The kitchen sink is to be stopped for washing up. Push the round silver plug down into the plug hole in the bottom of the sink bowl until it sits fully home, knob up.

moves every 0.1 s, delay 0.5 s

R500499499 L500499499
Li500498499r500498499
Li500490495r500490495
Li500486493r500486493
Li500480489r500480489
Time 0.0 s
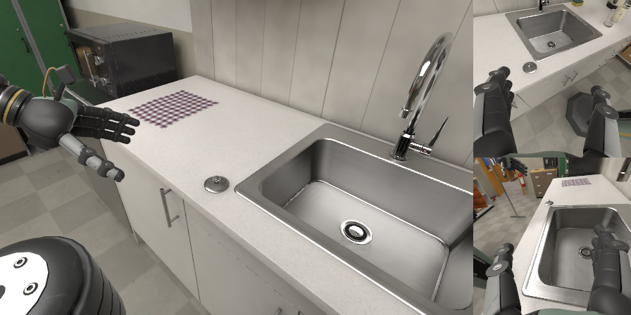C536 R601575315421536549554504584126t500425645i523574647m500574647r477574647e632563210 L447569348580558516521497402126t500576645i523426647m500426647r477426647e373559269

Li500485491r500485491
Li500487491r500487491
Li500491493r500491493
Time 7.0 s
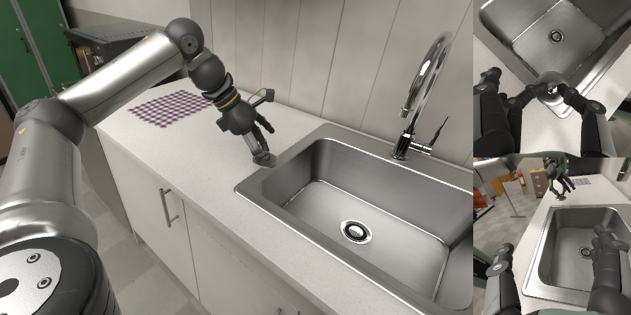C536 R601575315421536549554505584126t500425645i523574647m500574647r477574647e631562209 L518595385556583497494500400015t500517644i523416642m500485646r477416642e420557349

L539535496
L535539499
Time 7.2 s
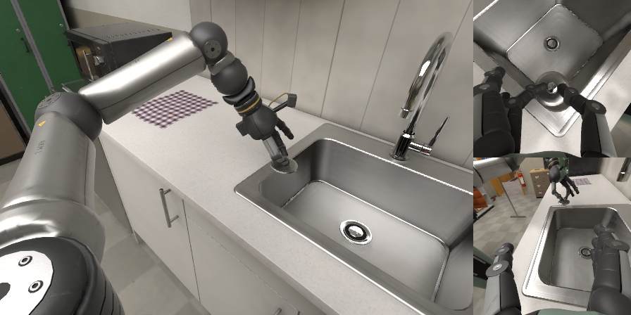C536 R601575315421536549554504584126t500425645i523574647m500574647r477574647e631563209 L529597382556583495490500401015t500518644i523420644m500485646r477420644e427556353

L531540501500498499500
L527540502500497499500
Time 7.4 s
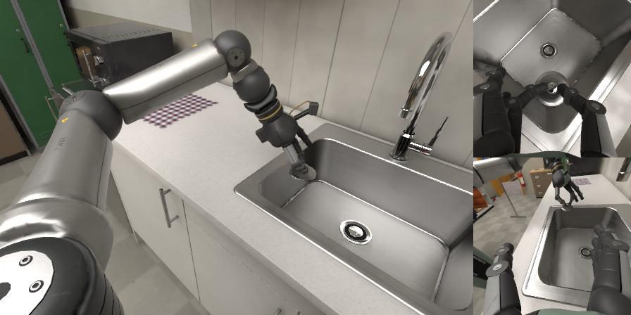C536 R601575315421536549554504584126t500425645i523574647m500574647r477574647e631562209 L540600379556583493487500401015t500518644i523421645m500485646r477421645e435557356

L521535503500497500500
L516529503
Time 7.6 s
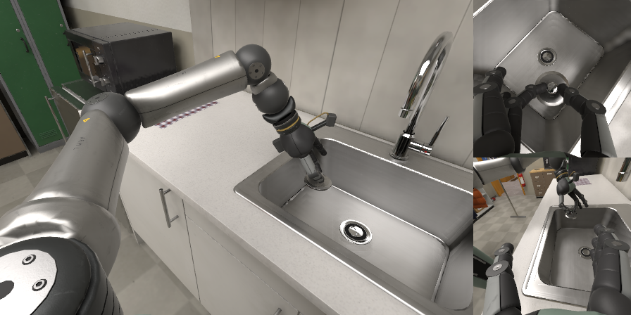C536 R601575315421536549554504584126t500425645i523574647m500574647r477574647e631562209 L550607377556583493487500401015t500518644i523421645m500485646r477421645e443559357

L512520502
L507513501500499499500
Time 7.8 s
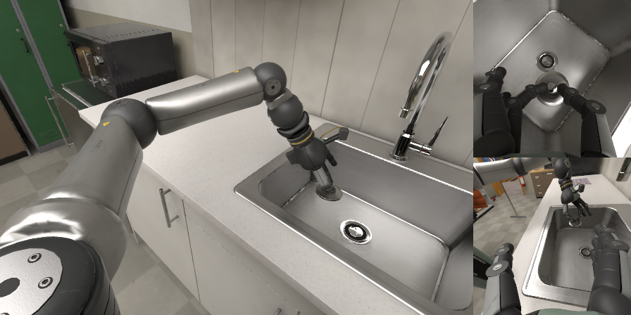C536 R601575315421536549554505584126t500425645i523574647m500574647r477574647e631563209 L558616378556583493487500401015t500518644i523421645m500485646r477421645e449562358

L504506500
L500502499501499500500
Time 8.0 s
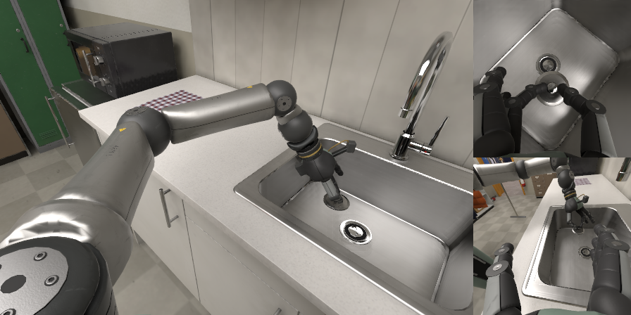C536 R601575315421536549554505584126t500425645i523574647m500574647r477574647e631563208 L564625378556583493489500401015t500518644i523421645m500485646r477421645e455567359

hold
L499498499
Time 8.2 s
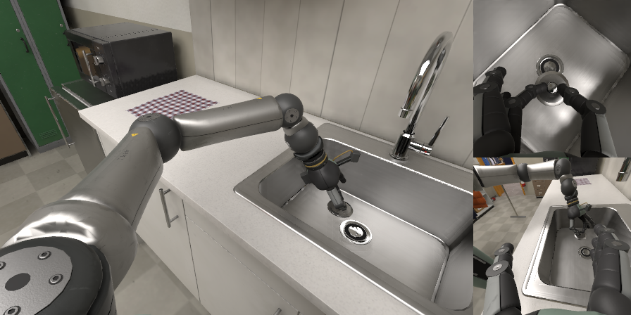C536 R601575315421536549554504584126t500425645i523574647m500574647r477574647e631563208 L568632379556583494490500401015t500518644i523421645m500485646r477421645e459570358

hold
hold
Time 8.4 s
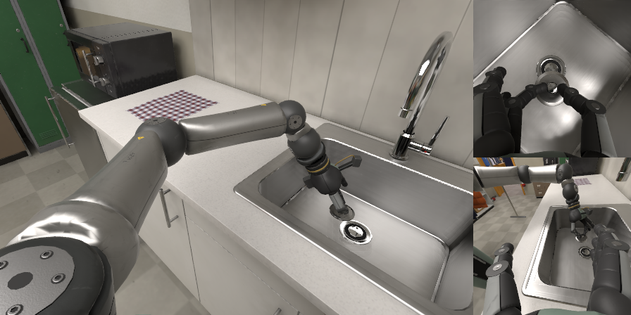C536 R601575315421536549554505584126t500425645i523574647m500574647r477574647e631563208 L570635380556583494490500400015t500518644i523421645m500485646r477421645e461571358

L506503498
L512508498
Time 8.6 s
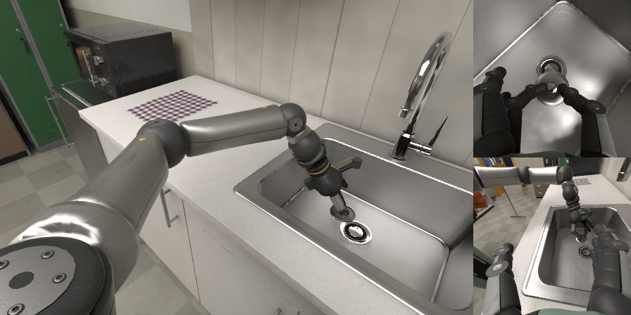C536 R601575315421536549554504584126t500425645i523574647m500574647r477574647e631563208 L570636380556583495491500400015t500518644i523421645m500485646r477421645e461572358

L519513497
L523517496
L521520496
